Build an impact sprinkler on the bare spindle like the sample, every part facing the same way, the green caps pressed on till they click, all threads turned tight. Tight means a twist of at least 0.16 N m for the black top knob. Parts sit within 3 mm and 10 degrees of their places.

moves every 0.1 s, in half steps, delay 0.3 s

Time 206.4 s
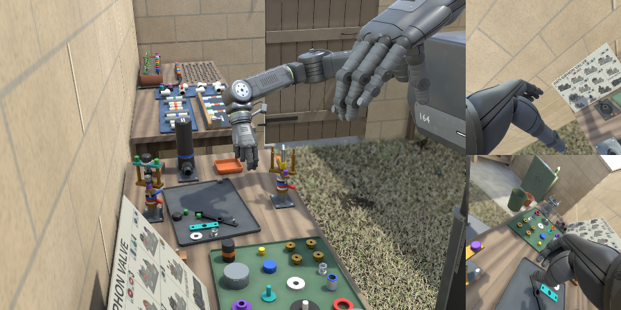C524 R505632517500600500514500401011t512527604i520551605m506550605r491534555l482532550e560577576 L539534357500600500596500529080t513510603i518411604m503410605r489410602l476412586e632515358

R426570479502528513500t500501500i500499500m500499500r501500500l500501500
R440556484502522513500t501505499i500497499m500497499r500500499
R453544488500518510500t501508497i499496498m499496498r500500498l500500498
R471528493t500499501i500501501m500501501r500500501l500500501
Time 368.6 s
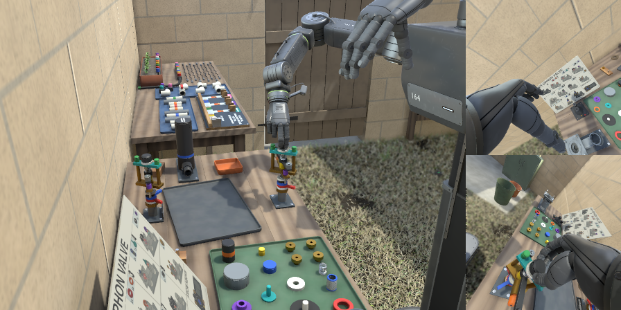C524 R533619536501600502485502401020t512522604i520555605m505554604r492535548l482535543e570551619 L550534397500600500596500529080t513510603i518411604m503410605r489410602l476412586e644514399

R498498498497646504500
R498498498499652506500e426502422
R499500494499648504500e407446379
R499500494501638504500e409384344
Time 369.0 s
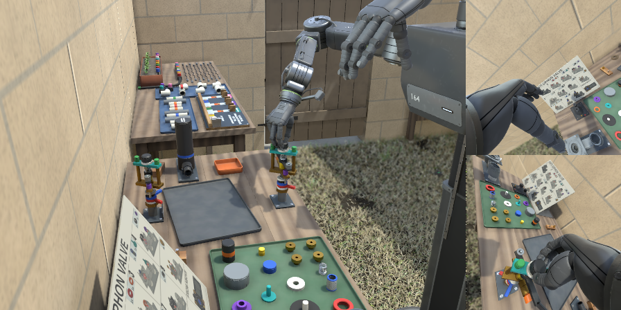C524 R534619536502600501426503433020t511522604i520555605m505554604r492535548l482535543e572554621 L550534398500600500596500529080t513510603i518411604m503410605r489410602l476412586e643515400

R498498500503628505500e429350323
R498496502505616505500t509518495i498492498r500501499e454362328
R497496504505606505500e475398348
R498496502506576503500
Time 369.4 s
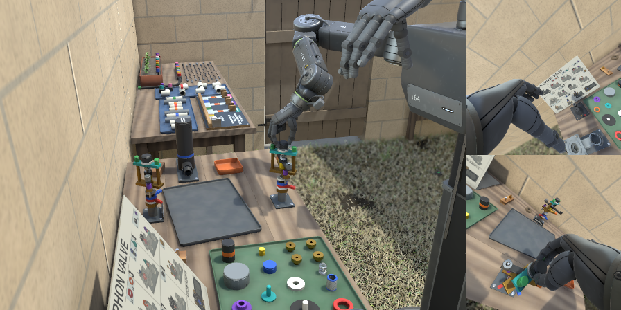C524 R534619536503600498400503508020t508522604i520555605m504554604r492535548l482535543e560549606 L550534398500600500596500529080t513510603i518411604m503410605r489410602l476412586e643515400

R496498501504544503500
R496498501e499486471
hold
hold
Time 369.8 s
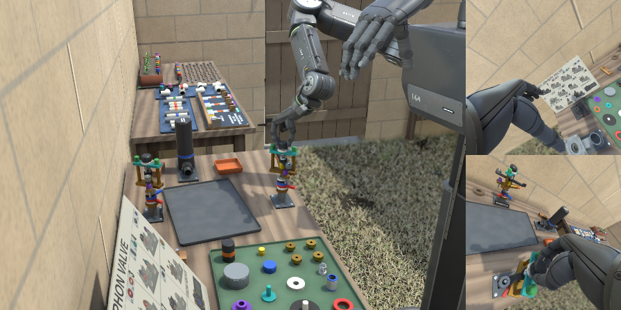C524 R534619536500600499422501562020t510522604i519555605m504555605r492536547l482535543e554531583 L550535397500600500596500529080t513510603i518411604m503410605r489410602l476412586e643515400

hold
Rt505511498i500495499m500496499
R496496499500494500500t501502500i500499500m500499500e504482489
R496496499500470500500t500499500i500501500m500501500e511470496
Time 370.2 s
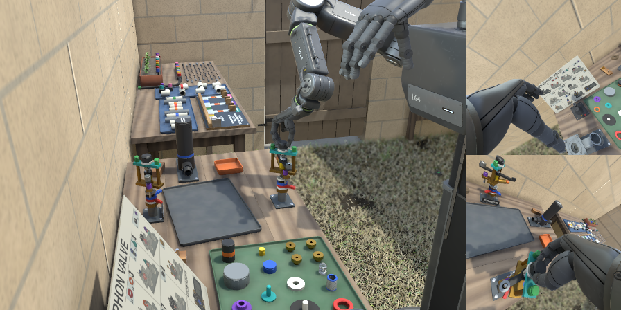C524 R534619536500600499427501568020t510522604i519555605m504554605r492536547l482535543e553529579 L550534397500600500596500529080t513510603i518411604m503410605r489410602l476412586e643515400

R498496500500442500500t500499500i500502500m500502500
R500496500500404500500t501499500i500503500m500502500e522500571
R502498500500376500500t501499500i500503500m500503500e531544639
R504498501498358500500i500503500e547592678
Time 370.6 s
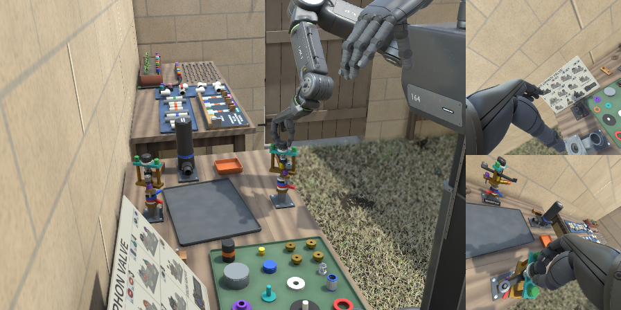C524 R533619536500600499422501562024t509519605i519555605m504555605r492536547l482535543e555526579 L550535397500600500596500529080t513510603i518411604m503410605r489410602l476412586e643514400

R504498503498350502500t500499499e567620690
R503498505497348504500e582624672
R501498506497350506500t501500500m500501500r500500501l500499502e578598625
R499498506497360506500t501501500m501501500r500498505l500498504
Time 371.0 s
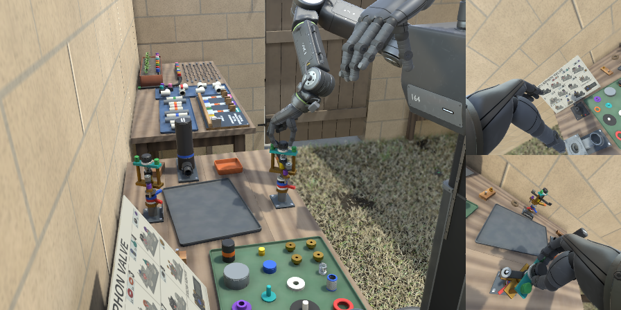C524 R533619535502600500401502511028t510517605i519559605m504558605r492536547l482535543e558531595 L550535397500600500596500529080t513510603i518411604m503410605r489410602l476412586e644515400

R500496502495374505500t502501500m501501500r500499504l500499503e534522538
R498494500495384503500m501501500e512522514
R496494497493386503500t501501500r500498503l501500501e496542501
R498494498494386501500r500498503e483550491
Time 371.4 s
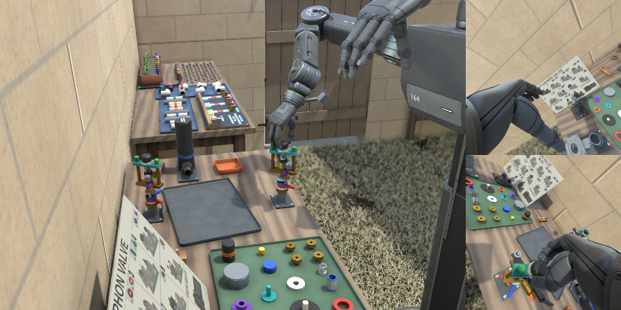C524 R534619536502600502425503434030t511517604i520560605m505559605r492535549l482534545e570547618 L550534398500600500596500529080t513510603i518411604m503410605r489410602l476412586e643515400

R502496498494376501500l500500501
R506496499496364499500r500500502l500500501
R506496499496354499500l500500501e434518426
R507496497496348499500l500500501e428504409
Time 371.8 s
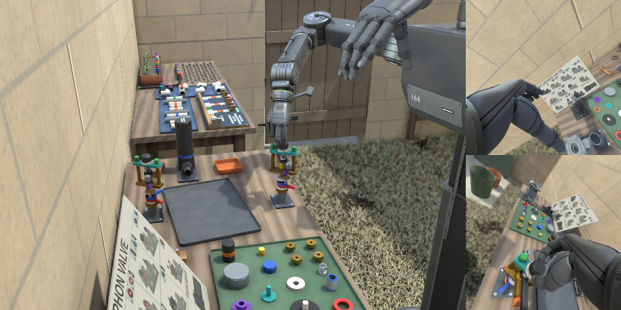C524 R533619536500600502488502401029t512518604i520560605m505560605r492533553l482533547e570554619 L550534397500600500596500529080t513510603i518411604m503410605r489410602l476412586e643514400

R505496497496348497500r500501501l500500501e426482390
R507498497496348497500l500500501e429442370
R504498499498360500500l500500501e440404354
R502498502500378500500e459382347
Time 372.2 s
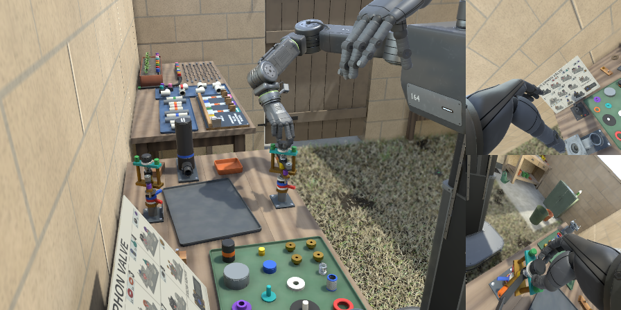C524 R534619536499600501554501416029t512518604i520560605m506560605r492533555l482533548e562556610 L550534397500600500596500529080t513510603i518411604m503410605r489410602l476412586e644514399

R499498506502410502500l501500501e477402372
R498496510504448503500
hold
hold
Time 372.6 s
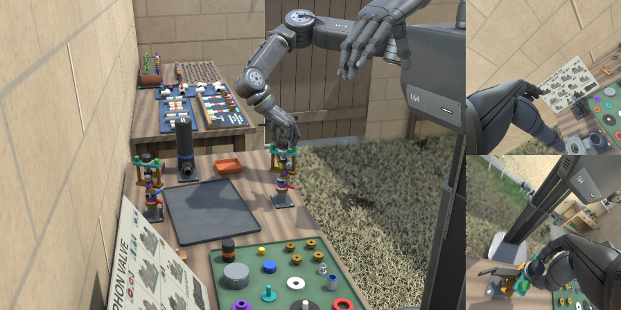C524 R534619535501600498598499480030t512518604i520560605m505560605r492534556l482533549e552544590 L549535397500600500596500529080t513510603i518411604m503410605r489410602l476412586e644515400

hold
hold
hold
hold
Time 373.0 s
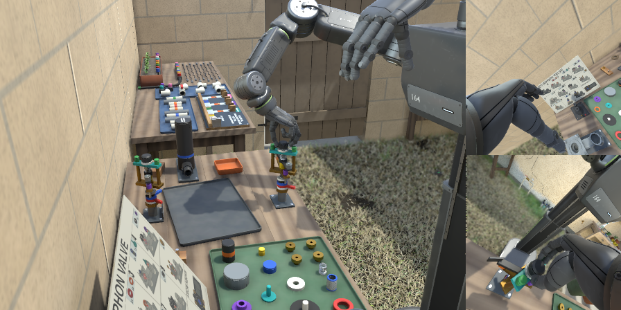C524 R534619536500600499600500503029t512518604i520560605m505560605r492534556l483533550e551536580 L550535397500600500596500529080t513510603i518411604m503410605r489410602l476412586e644515400

Rt500504500i500495500m500496500
hold
Rt500504500i500494500m500495500
Rt500499500i500499499m500495500
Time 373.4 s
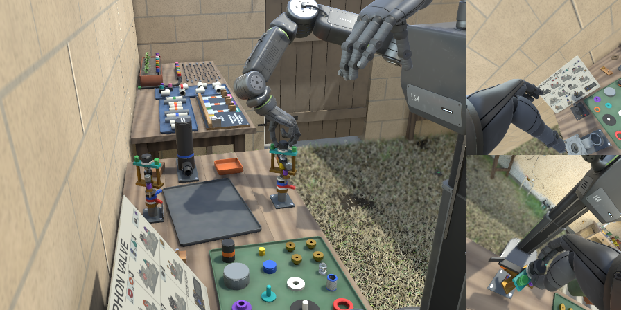C524 R534619536500600500600500503029t512518604i520560605m505560605r492534556l483533550e551536580 L550535397500600500596500529080t513510603i518411604m503410605r489410602l476412586e644515400

Rt501502500i500497499m500499500
Rt501510498i499494498m500497498r500500498l500500499
Rt502517496i499491498m499495497l500500498
Rt501513497i499493498r500500497
R502500500500514500500i499492498l500500498
R502500500500542500500r500500498l500500498e503524539
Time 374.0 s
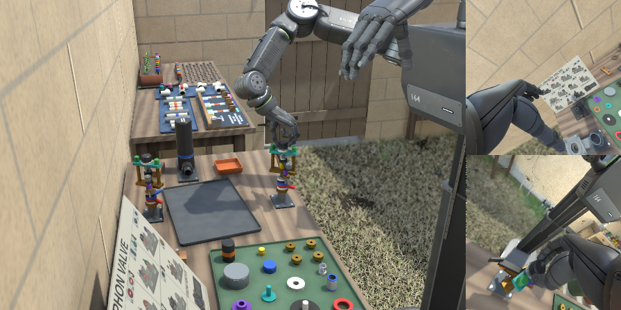C524 R534619536500600500600500503023t512521604i520556605m506556605r492534555l482533550e551536580 L550535397500600500596500529080t513510603i518411604m503410605r489410602l476412586e644515400

R502500498500578500500t502512497i499491498r500500498e512548581
R502500500500612500500t502513497r500500498l500500498e528568620
R502500500500634500500t502514496m500495499r500500498e545576638
R502500502500646500500t502516495i498490497r500500498l500501498e560566636
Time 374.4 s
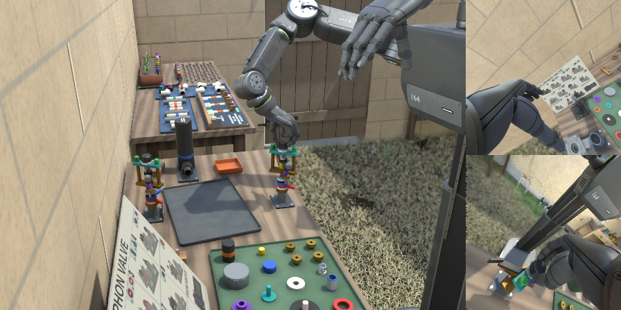C524 R534619536500600500600500496021t512522604i520556605m505555604r492534552l482533547e551537582 L550535397500600500596500529080t513510603i518411604m503410605r489410602l476412586e644515400

R500500500498652500500t502518495m500495499r500500498
R500500500498654500500t503517495r500501498l500501498e573528606
R500500498498648500500t504517495e570522589
R500500498498638502500l500501499
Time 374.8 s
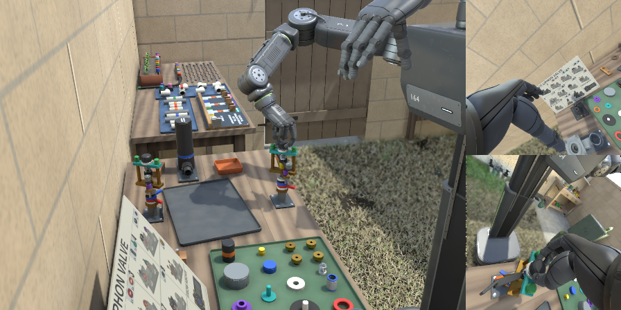C524 R534619536500600501568501427020t511522604i520555605m505554604r492534550l482534545e560549607 L550534398500600500596500529080t513510603i518411604m503410605r489410602l476412586e644515400

R500500498496626501500e548508551
R502500498496620501500i498490497r499501499e535520534
R500500498496620501500
R500500498498626502500
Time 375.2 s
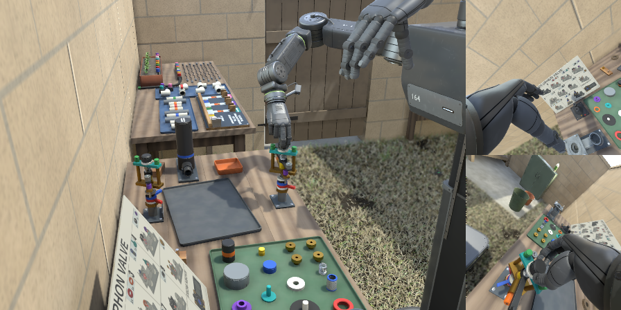C524 R533619536500600502494502400020t511522604i520555605m505554604r492535548l482535543e570551619 L550534397500600500596500529080t513510603i518411604m503410605r489410602l476412586e644514399

R498500498499636504500
R498498498499646504500
R498498498499652504500e426506420
R499500494497648504500e410448385
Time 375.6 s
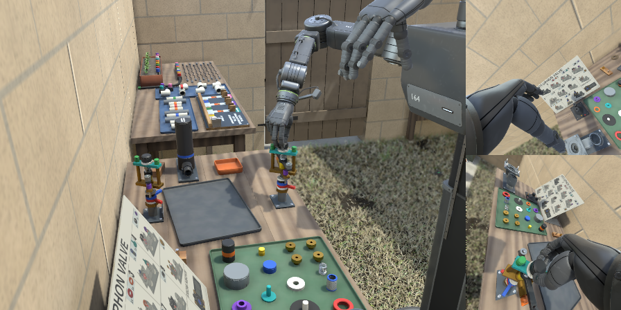C524 R534619536502600501440502420020t511522604i520555605m505554604r491535547l482535543e573554621 L550535397500600500596500529080t513510603i518411604m503410605r489410602l476412586e643515400

R499500496499638504500e411384345
R498498500503628505500t507518495r500501499e429348323
R497496504507616505500e454358330
R497496504508604503500t511518495m501493498e475398350
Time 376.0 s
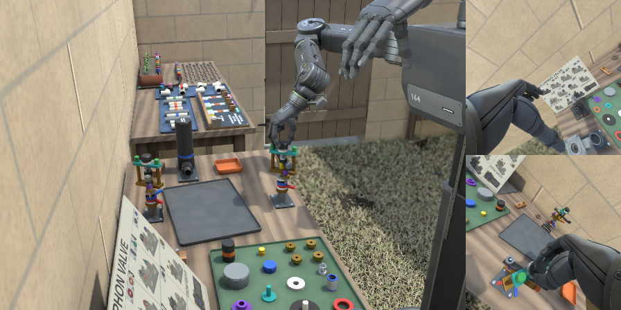C524 R534619536503600499401503489020t510522604i520555605m504554605r491535547l482535543e563554612 L550534398500600500596500529080t513510603i518411604m503410605r489410602l476412586e643515400

R497496504506576503500e488440392
hold
R498498502
R498498502502506500500
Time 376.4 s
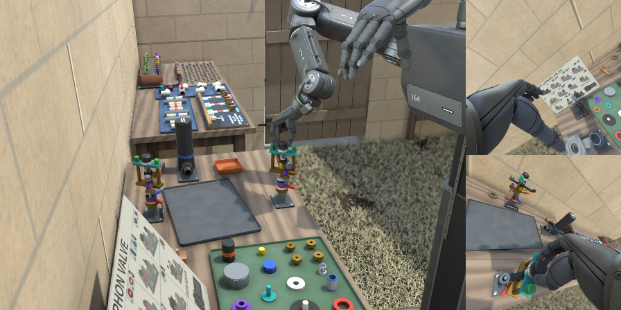C524 R534619536501600498415502553020t509522604i520554605m505555605r491536547l482535543e554533587 L550535397500600500596500529080t513510603i518411604m503410605r489410602l476412586e643515400

hold
R496498499
hold
Rt504511498i499495499m500497499
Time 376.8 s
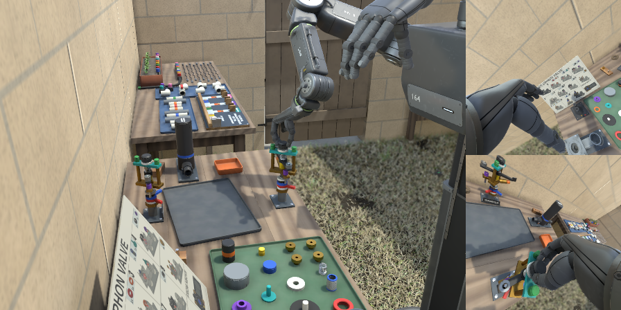C524 R534619536500600499427501568020t511521604i520554605m505554605r491536547l482535543e553529579 L550534397500600500596500529080t513510603i518411604m503410605r489410602l476412586e643514400

Rt501502500i500499500m500499500e501492492
R496496499500488502500t500499500i500501500m500501500e508478489
R498496500500462500500t501499500i500502500m500502500e514470502
R498494500500430500500t501499500i500503500m500502500
R502496500500394500500t501499500i500503500m500502500e525510593
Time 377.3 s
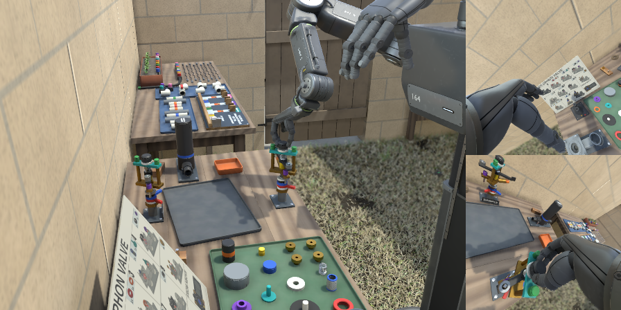C524 R534619536500600500427501568022t511520605i520555605m505554605r491536547l482535543e553529579 L550534397500600500596500529080t513510603i518411604m503410605r489410602l476412586e643514400

R504498501498370500500t501499500i500503500m500503500e535560652
R506498501498354500500t501499499m500502500e553604690
R503498505498350502500t501500500m500502500r500499501l500500501e573624689
R501498506497348504500t501501500l500500502e582620658
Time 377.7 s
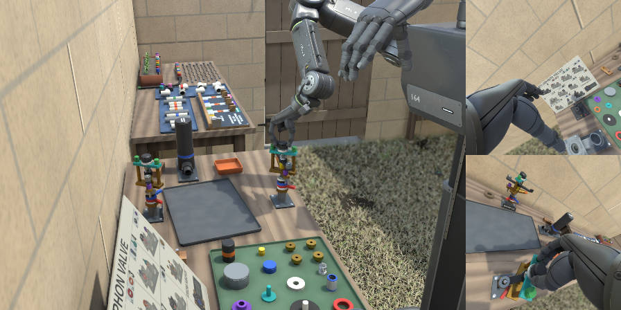C524 R533619535501600500409501542027t511517605i520557605m505556605r491536547l482535543e556526583 L550535397500600500596500529080t513510603i518411604m503410605r489410602l476412586e644514400

R501498506497352506500i500501500m500501500r500498505l500499503e576586614
R499498504497364506500m500501500r500499503l501498505
R498496500495378505500t500501500r500499506l500499503e524518526
R498494498495386503500l500500502e506524511
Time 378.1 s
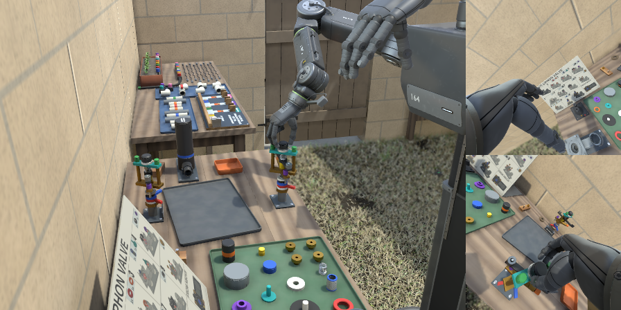C524 R534619535503600501412503453030t512517605i520559605m505559605r491535548l481535544e568546616 L550534398500600500596500529080t513510603i518411604m503410605r489410602l476412586e644515400

R498494498494386501500r500500504l500500501e492546499
R500496500494384501500
R502496500494372501500
R504496499494360499500l500500501
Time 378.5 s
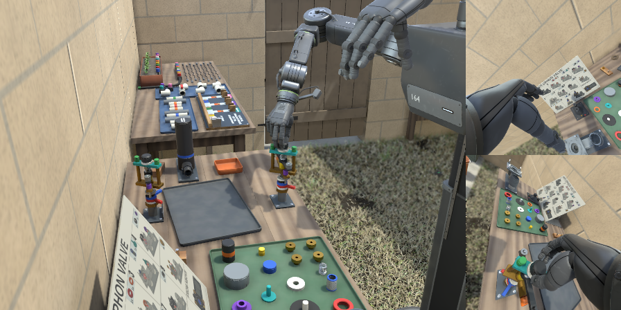C524 R534619536501600502455502411029t512518605i520560605m505560605r492534553l481534548e572548620 L550534397500600500596500529080t513510603i518411604m503410605r489410602l476412586e643515400

R507496497496352499500e431514419
R507496497496348499500e427502404
R507496497496348499500e428474388
R507498497498350498500e432430365
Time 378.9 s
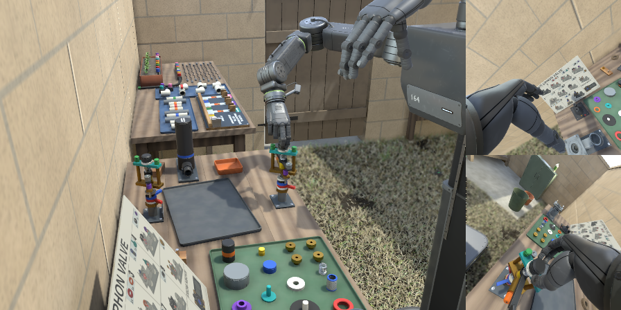C524 R533619536500600502522502402029t512518605i520560605m505560605r492534555l482534549e567555616 L550534398500600500596500529080t513510603i518411604m503410605r489410602l476412586e643515400

R504498501500366500500e444396350
R501500504502386500500e463384348
R499498508502422502500t500501500e483410385
hold
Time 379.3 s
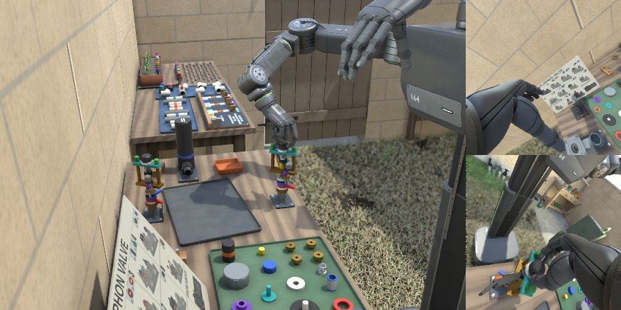C524 R534619535500600499592499461030t512518605i520560605m505560605r492534555l481534549e553548594 L550535397500600500596500529080t513510603i518411604m503410605r489410602l476412586e644515400

R499498508502482502500
hold
hold
R502500502
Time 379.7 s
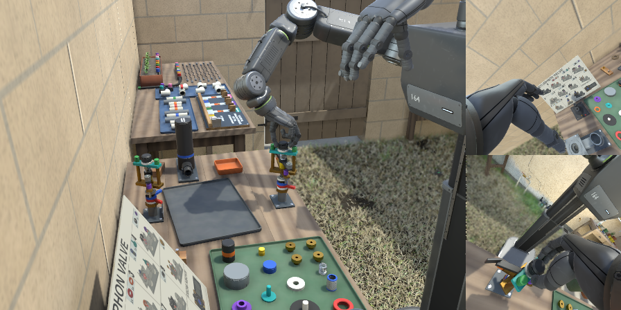C524 R534619535500600499600500501029t512518605i520560605m505560605r492534555l481534549e551537581 L550535397500600500596500529080t513510603i518411604m503410605r489410602l476412586e644515400

hold
Rt500502500i500498500m500499500l501499501
Rt500506500i500495500m500495500
hold
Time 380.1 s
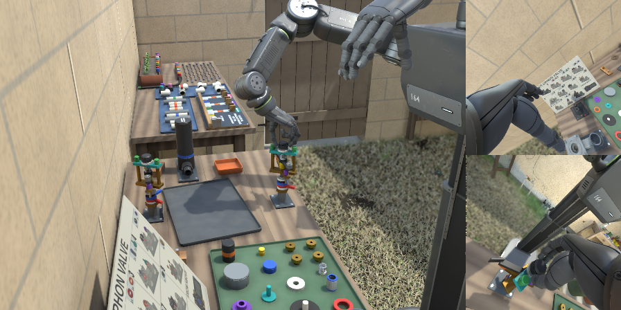C524 R534619536500600499600500503029t512518605i520560605m505560605r492534555l481534549e551536580 L550534397500600500596500529080t513510603i518411604m503410605r489410602l476412586e644515400

Rt500505500i500495500m500495500
Rt500502500i500498500m500499500
Rt501509498i500495499m500497499r500500499l500500499
Rt502516495i499492497m500494497r500500497l500500498
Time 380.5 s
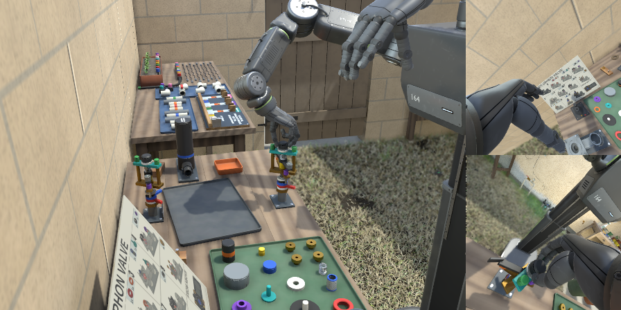C524 R534619536500600500600500503023t512521605i520557606m505556605r492534556l482533550e551536580 L550535397500600500596500529080t513510603i518411604m503410605r489410602l476412586e644515400

Rt502520494i499490497m500492497l501500498
R502498502500502500500l501500498
R502498502500522500500t502519494i498489497m499491497r500500498l501500498e501514520
R502498500500552500500r500500498e505530552
R504500501500590500500r500500498l500500498e516556596
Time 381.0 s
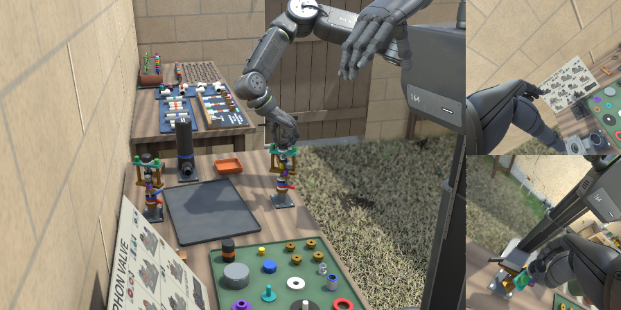C524 R534619536500600500600500503020t513523605i520556605m505555605r492534553l482533548e551536580 L550535397500600500596500529080t513510603i518411604m503410605r489410602l476412586e644515400

R502500500500620500500e533574627
R502500500500640500500m500493497r500500498l500500498e551578641
R502498500498650500500
R500498500498652500500e571540618
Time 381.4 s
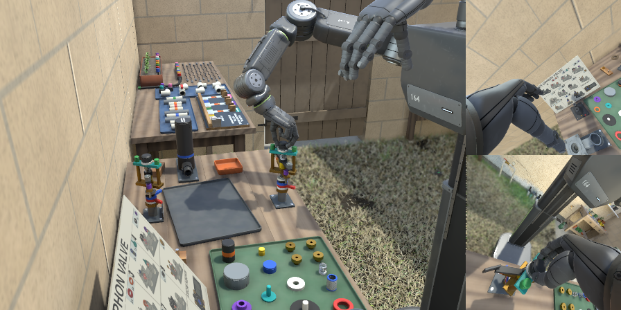C524 R534620536499600500593501464020t512522605i520556605m505554605r492534551l482533546e553543592 L550535397500600500596500529080t513510603i518411604m503410605r489410602l476412586e644514400

R500498500498652500500r500501498l500501499
R500498498498644500500e565518580
R500498498496634499500
R501498496496624499500e543514546
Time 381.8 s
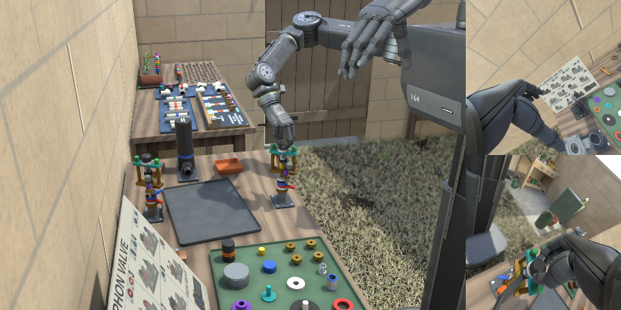C524 R534620536499600501545501411020t511523605i520556605m505554605r492534549l482533544e561549608 L550534398500600500596500529080t513510603i518411604m503410605r489410602l476412586e644515400

R501500496496620499500e529526531
R501500496498620502500
R498498498498630502500
R498498498499640504500t505520494r500501499l500501499
